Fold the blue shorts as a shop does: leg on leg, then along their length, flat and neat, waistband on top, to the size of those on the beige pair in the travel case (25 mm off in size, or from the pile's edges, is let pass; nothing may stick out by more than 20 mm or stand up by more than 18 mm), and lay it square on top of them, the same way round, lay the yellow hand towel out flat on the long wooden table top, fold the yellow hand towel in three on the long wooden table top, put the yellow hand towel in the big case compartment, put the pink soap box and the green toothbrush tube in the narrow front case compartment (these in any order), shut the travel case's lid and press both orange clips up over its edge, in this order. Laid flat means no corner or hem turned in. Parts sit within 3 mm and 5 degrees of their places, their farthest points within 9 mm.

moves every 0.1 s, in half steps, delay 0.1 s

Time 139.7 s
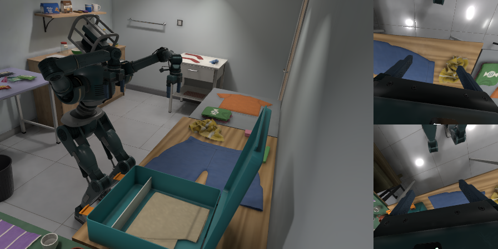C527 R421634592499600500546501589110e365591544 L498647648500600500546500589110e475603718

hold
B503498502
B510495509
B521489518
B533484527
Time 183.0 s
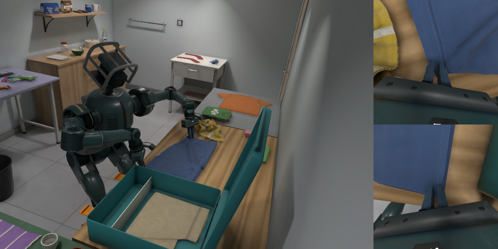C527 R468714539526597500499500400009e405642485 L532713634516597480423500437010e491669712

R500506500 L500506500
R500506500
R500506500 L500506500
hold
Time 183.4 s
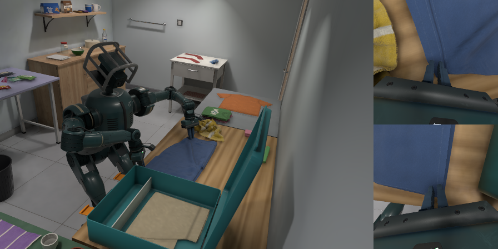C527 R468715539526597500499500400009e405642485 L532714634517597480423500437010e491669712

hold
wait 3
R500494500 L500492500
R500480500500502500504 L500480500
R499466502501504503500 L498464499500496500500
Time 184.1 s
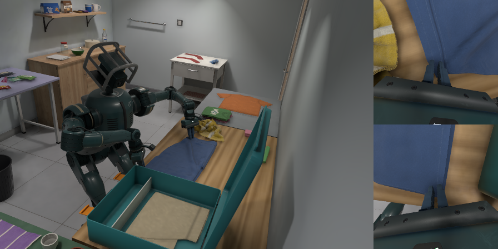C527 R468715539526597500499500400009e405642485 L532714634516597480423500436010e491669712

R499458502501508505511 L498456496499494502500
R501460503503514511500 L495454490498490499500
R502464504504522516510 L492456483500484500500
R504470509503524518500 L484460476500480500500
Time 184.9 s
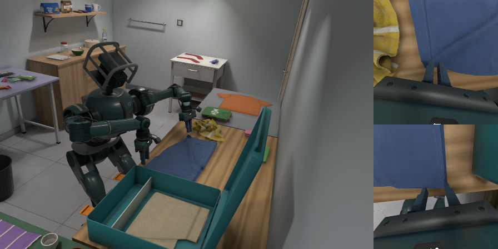C527 R469701542507600500473501404045e412634490 L527697626520597484437500423010e499662707

R511492513501514510500 L479486469499490502500
R505498508501508505500 L489494484500494500500
L495498492
R500500500
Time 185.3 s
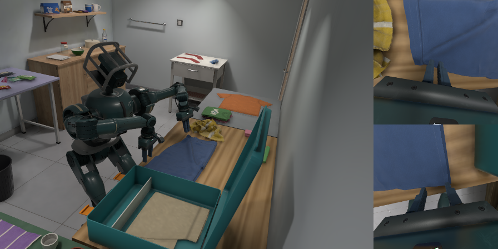C527 R471699545500600500464500407046e417633494 L523694620521597485442500418010e505656702

L500500500
L503502502
L517504506502496504500
L534508509505492508500
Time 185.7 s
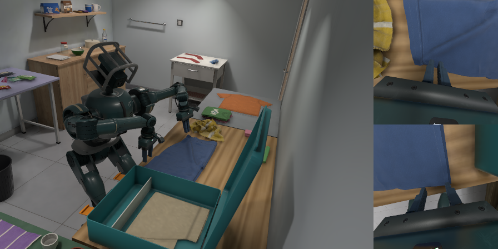C527 R471699545500600500465500406046e417633494 L524694620521597485442500418010e505656702

L554516514506486513500
L567522517507482516500
L567526517508480517500
L559528515511482516500
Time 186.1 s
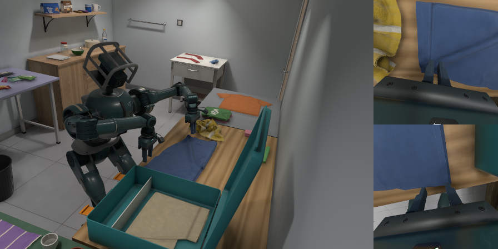C527 R471699545500600500465500406046e417633494 L535698623512599491452498412010e507655700

L548528513511482516500e521482473
L540530511509482515500e520484475
L534530506505486510500e514490481
L524534503e509498489
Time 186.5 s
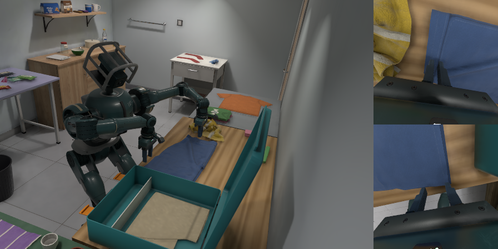C527 R471699545500600500465500406046e417633494 L545704625501600499463500407010e511652694

L521534501500498500500
L516534500
L510532499500500500500
L505524499
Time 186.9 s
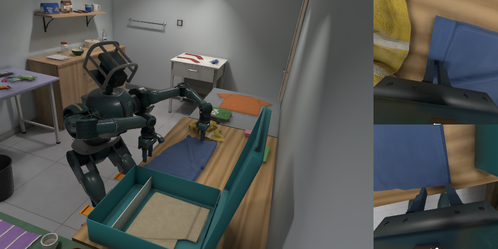C527 R471699545500600500465500406046e417633494 L549711626500600500465500406010e513652692

L502512501
hold
L500500500
hold
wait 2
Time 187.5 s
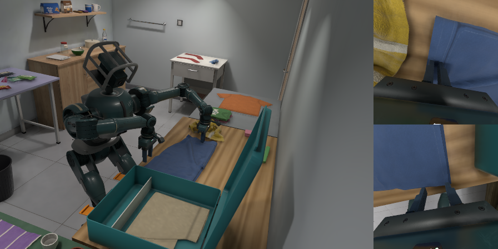C527 R471699545500600500465500406046e417633494 L549713626500600500465500406010e513653692

L500502500
hold
hold
L500502500
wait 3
L503502499
L508502498
L509502496
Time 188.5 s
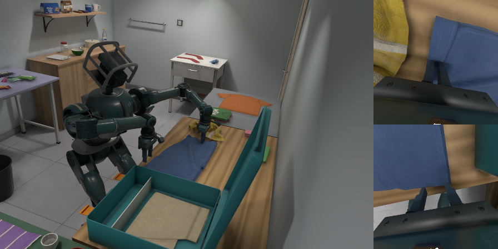C527 R471699545500600500465500406046e417633494 L550714626500600500465500406010e514653691

L509500496
L509502496
L509502496
L508502498
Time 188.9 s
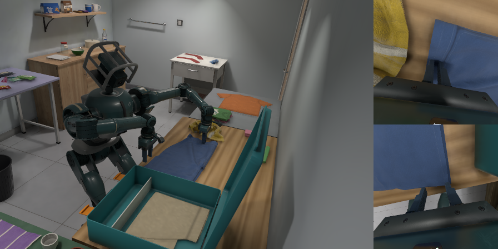C527 R471699545500600500465500406046e417633494 L552714625500600500465500406010e514653690

L508502498
L509502496
L509502496
L509502496
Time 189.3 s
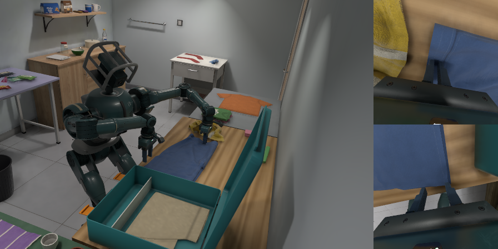C527 R471699545500600500465500406046e417633494 L553714624500600500465500406010e515652689

L508502498
hold
L503502499
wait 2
L500488500
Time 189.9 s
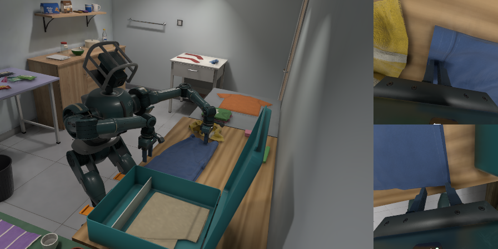C527 R471699545500600500465500406046e417633494 L555714624500600500465500406010e516652688

L500474500
L500462500
L499456495502500501507
L494456475
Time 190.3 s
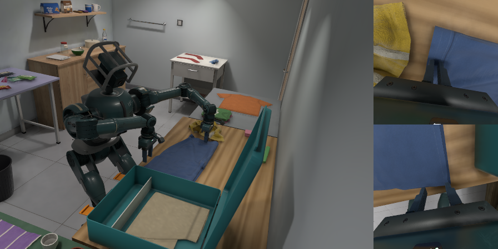C527 R471699545500600500465500406046e417633494 L555709624500600500465500406010e516651688

L489462453500500500512
L482466426
L476470405500500500506
L472478396
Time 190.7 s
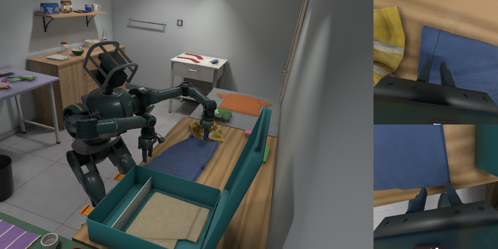C527 R471699545500600500465500406046e417633494 L552701615500600500465500406023e519647682

L472486396500500500503e524470414
L472494401
L473496406
L473500411
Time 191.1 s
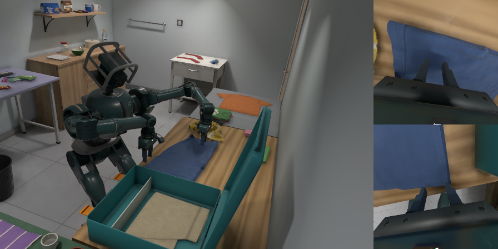C527 R471699545500600500465500406046e417633494 L547698593500600500465500406032e524642665

L471502410500500500504
L471502405
L470502404500500500503
L470502407
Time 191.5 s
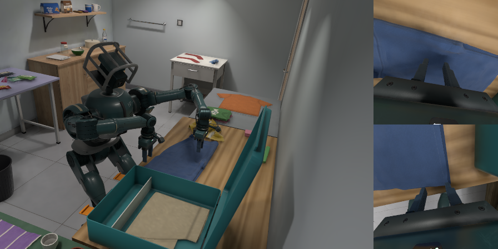C527 R471699545500600500465500406046e417633494 L541698574500600501465501406036e526640647

L469502409
L471502410e484498415
L471502410498500499505e478498416
L472504415e475502419
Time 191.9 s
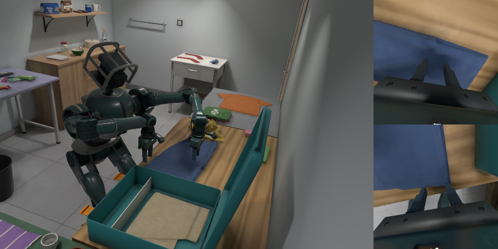C527 R471699545500600500465500406046e417633494 L534698555500600501465501406039e523640628

L473504418
L476504424
L476504429
L478514437
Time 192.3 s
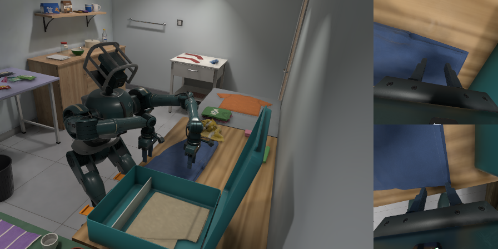C527 R471699545500600500465500406046e417633494 L529699539500600501465501406044e517641611

L481522444
L485524456
L490520470
L495512485
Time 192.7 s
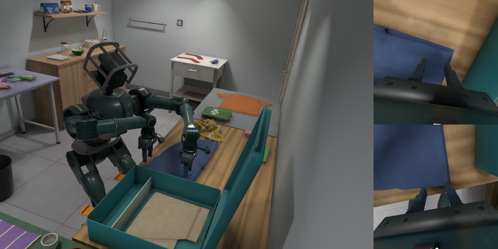C527 R471699545500600500465500406046e417633494 L524702526500600501465501406044e511645599

hold
hold
hold
R501508498e502498501 L500504500
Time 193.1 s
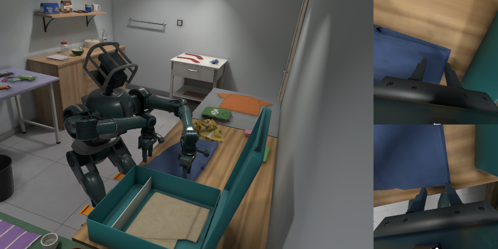C527 R471699545500600500465500406046e417633494 L523704524500600500465500406044e509646597

R499518497e502500501 L500510500
R500528496 L497518501
R500534496 L497522501
R501536494 L497524501
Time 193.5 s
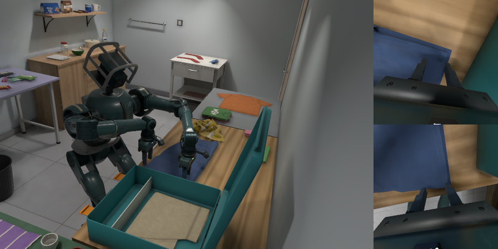C527 R471703544500600500465500406046e417634494 L523706524500600500465500406044e510647598

R501538494 L497524501
R500538493 L497522501
R499536495 L499522502
R500530496 L499518502
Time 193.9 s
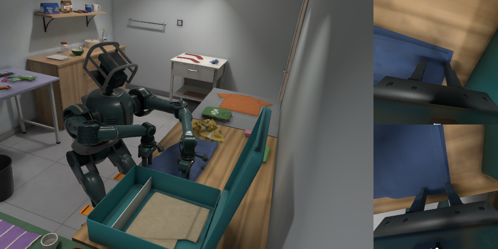C527 R471711543500600500465500406046e418638493 L523711524500600500465500406044e510649598

R500522496 L499514502
R501512498
L500502500
hold
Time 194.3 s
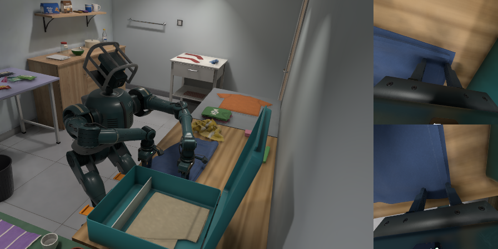C527 R471715542500600500465500406046e419640492 L522714524500600500465500406044e511650598

hold
L500502500
R500504500 L500504500
R500506500 L500508500
R500508500 L500508500
R500508500 L500510500
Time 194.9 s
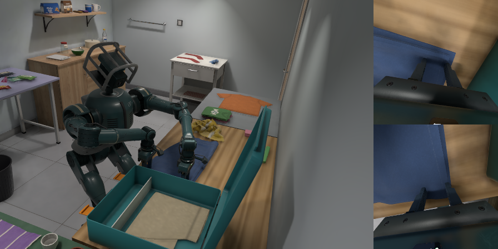C527 R471715542500600500465500406046e419640492 L522714524501600500465500406044e511651598

hold
R500508500
hold
hold
hold
hold
L500510500
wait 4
R502506501500500500493 L499508502501500503496
L501508503
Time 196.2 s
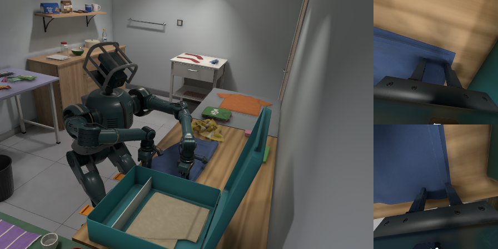C527 R471716542500600500465500406046e419641492 L522714524501600500465500406044e511651598

R502508504500500500492 L502510504500500500493
R502508504 L501510505
R502508504502500501495 L501510505500500500495
R501508505 L501508505
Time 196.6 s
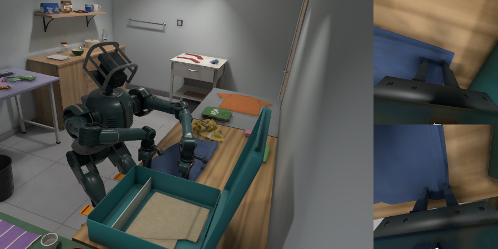C527 R472716543500600500465500406032e420640493 L523714525501600500465500406031e511651599

R501506505502500501493 L501510505502500501494
R501508505 L503510507
R501508503500500500495 L503508507502500501494
R501508505 L503510507
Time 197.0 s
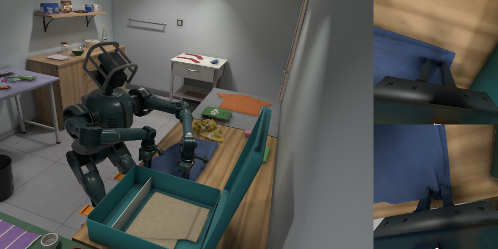C527 R472716544500600500465500406021e421641493 L523714526500600500465500406021e512651599

R501508505499500502494 L501510505500500500494
R501508505 L503508507
R501508505502500501495 L503508507502500501495
L503510507
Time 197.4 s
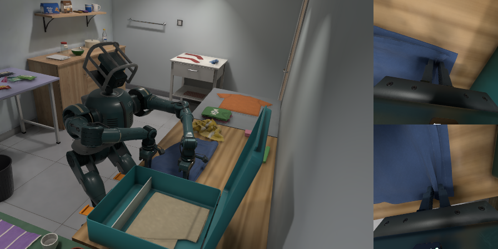C527 R473716545500600499465499406012e422640494 L523714527500600500465500406011e513650600

R501506505502500501495 L501510505502500501497
R501508505 L503508507
R501508505 L503510507
R501508505 L502510508
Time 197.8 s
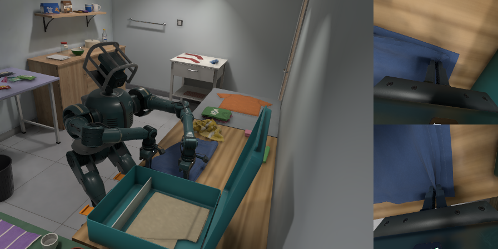C527 R473716545500600500464500407006e422641494 L524714527500600500465500406005e513650601

R501508505 L503508507
R500508504
L502510504
hold
hold
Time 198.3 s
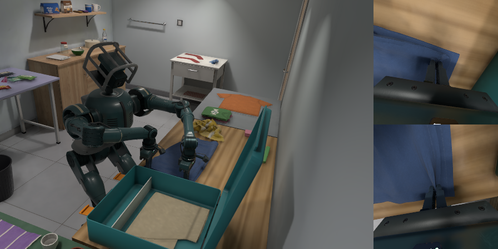C527 R473716546500600500464500407005e423641494 L524714528500600500465500406005e514650602

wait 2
R499504502500500500496 L502504504
R499500502502498501509 L501500503503500499508
R499496502 L501498503
R498496499502500501514 L500496500503500499516
R499496495503500499500 L498496496
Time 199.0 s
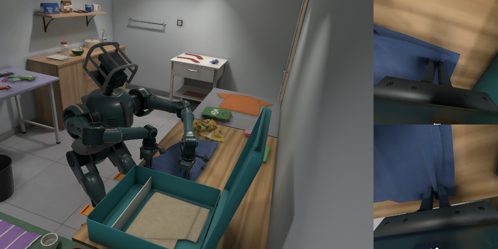C527 R473715546500600500465500406014e423640494 L524714528500600501465501406013e513650602

R498498492503500499512 L497498493503500499513
R495498490504500498500 L494500491504500498500
R493500489504500498512 L495500490504500498512
R493500484 L494500487
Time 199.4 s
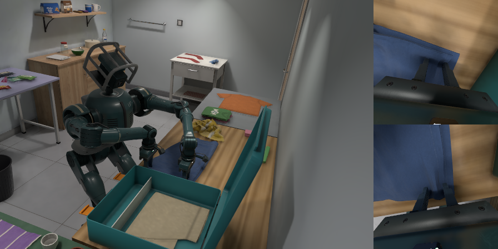C527 R472714545500600502465502406035e420641493 L523713527501600503466503406035e512650599

R493500484503500499507 L495500485503500499506
R495500485 L495500485503500499500
R496500488503500499500 L496500488
hold
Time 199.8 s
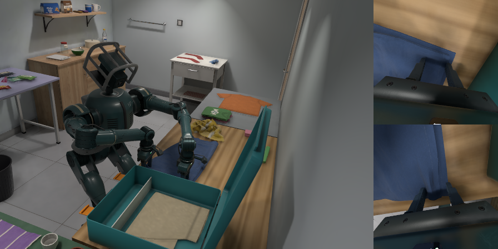C527 R471714542502600505465505406051e417641490 L522713524502600505466505406049e509651595

hold
hold
R501504505 L498506499
R503508511 L497512498
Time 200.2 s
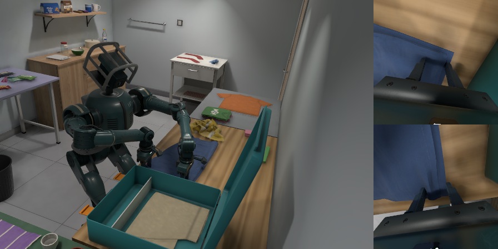C527 R471714541502600505465505406051e416642490 L522713524502600505465505406049e508651595

hold
hold
R500502500
hold
hold
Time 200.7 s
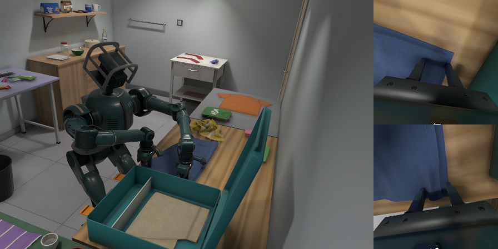C527 R471715543502600505465505406051e417642490 L521714523502600505466505406049e508651594

hold
L499504502
R500504500 L499506502
R500508500 L500508500
R500510500
R500510500500500500497 L497510501
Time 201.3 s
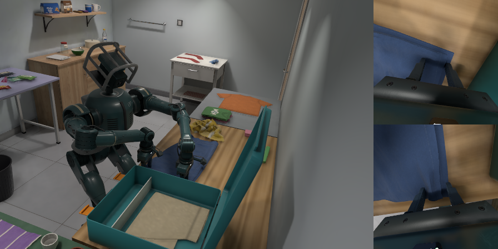C527 R471716543502600505465505406051e417642490 L521714523502600504466505406049e508651594

R500510500502500501509
R499510502502500501500
R500508500
hold
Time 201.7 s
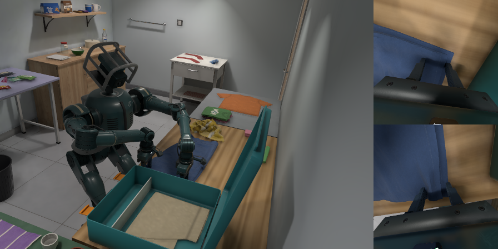C527 R471716543502600504465505406050e417642490 L521714523502600504466505406049e508651595

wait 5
R499508502502500501494 L499512502503502499495
R501510503 L500510504
R501508505503500499490 L501510505502500501490
R501508505 L503510507
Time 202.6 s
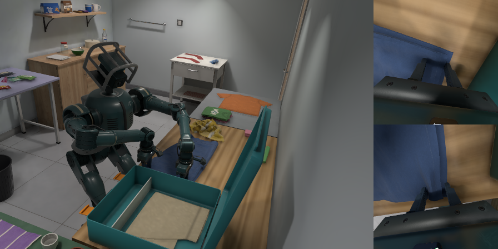C527 R471716543501600504465505406044e418642491 L521714523502600504465505406045e508651595

R501508505500500500496 L501510505502500501496
R503508507 L500510507
R503508507502500501494 L502510508503500499494
R501508505
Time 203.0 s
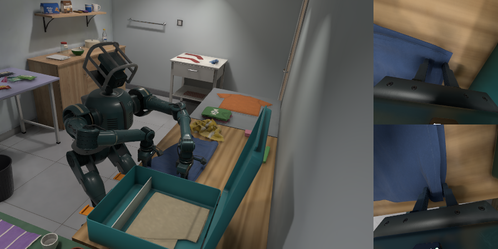C527 R471716544502600504465504406035e418642491 L521715524502600504465505406035e509651596

R502508504502500501495 L503510507502500501495
R501508505
R501508505500500500494 L503510507502500501494
R501508505 L503510507
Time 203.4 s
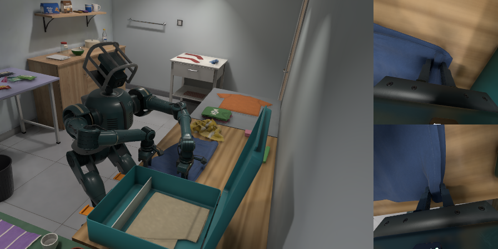C527 R472716545501600505465505406025e419642492 L522715525502600505465505406024e510651596

R501508505500500500494 L503510507500500500494
R503508507 L503510507
R503510507502500501494 L503512507502500501494
R501508505 L505510508
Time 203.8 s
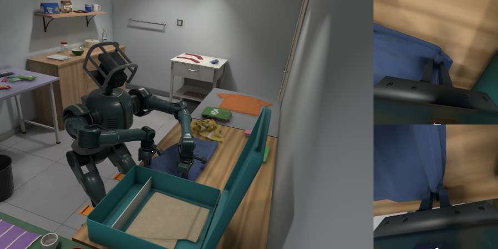C527 R472716546502600504465505406016e420642492 L522715526502600505465505406015e510651597

R501508505502500501495 L504510509502500501496
R503508507 L504510509
R503508507 L505510508
R501508505 L505510508
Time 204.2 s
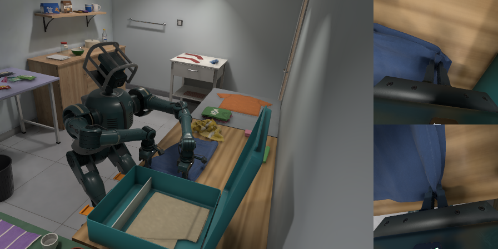C527 R473716547502600505465505406009e420642492 L522714527502600505465505406009e511650598

R501508505
hold
L502512504
hold
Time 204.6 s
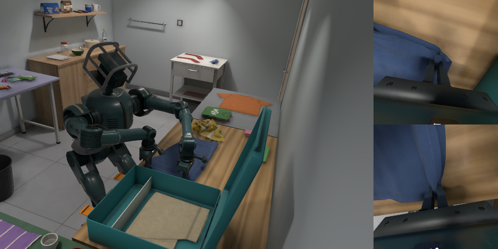C527 R473716547502600505465505406009e421642493 L523715528502600505465505406009e511650599

L502510504
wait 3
R501500503 L502502504
R500488504 L504490505
R500474507499500502500 L505476508
R503460511497500501500 L504462509498500499500
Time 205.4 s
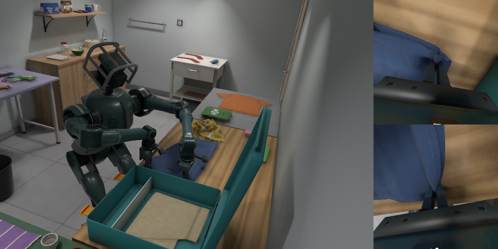C527 R473715548501600505465505406008e421642493 L523714529501600505465506406007e512650599

R503456514495500501500 L505456515496500500500
R506456518495500501500 L507456516495500501500
R507460519493500503500 L507460519493500503500
R508462521493500503500 L508462521492500502500
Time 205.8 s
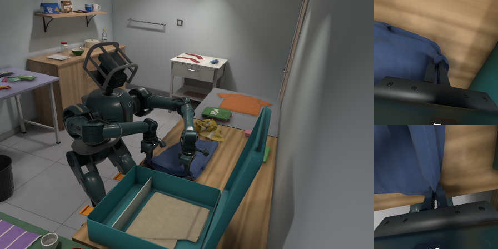C527 R474706550501600502465502406008e423637496 L524705531501600503465503406007e514645604

R509464524493500503500 L509462524491500504500
R508464526491500504500 L509462524491500504500
R508466529491500504500 L510466525491500504500
R508468529491500504500 L509468527491500504500
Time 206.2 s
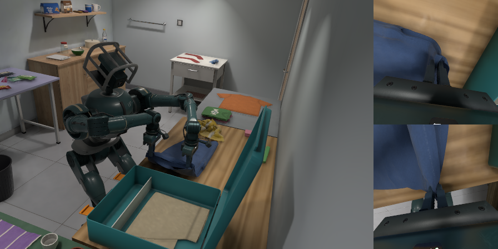C527 R476699555498600497465496406008e427632502 L526697536499600497465497406007e518641612

R507474523491500504500 L509474524493500503500
R506482518 L507482519495500501500
R503492511497500501500
hold
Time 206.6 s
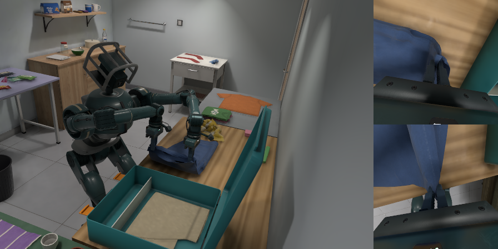C527 R477693560496599491465490407008e432628508 L527692541497600491465491407007e521639620

R500500500 L500500500
hold
hold
hold
B500501500
